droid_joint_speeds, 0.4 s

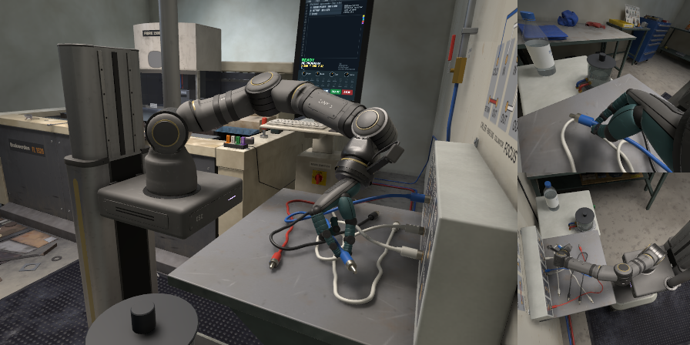R joints -30 66 -68 71 20 73 140, 546 -184 54, 38 -37 -85, -85 -49 -17, 0, tips 13 29 105, 14 44 105, 6 38 53. Torso joints 504. Base. Camera 633 -671 318, -41 87 -28, 90 44 3

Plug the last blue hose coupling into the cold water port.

[-0.08, -0.10, -0.06, 0.09, -0.04, 0.03, -0.04, 1.00, 0.000, 0.000, 0.000, 0.000, 0.000, 0.000, 0.000, 0.000, 0.000, 0.000, 0.000, 0.000, 0.000]
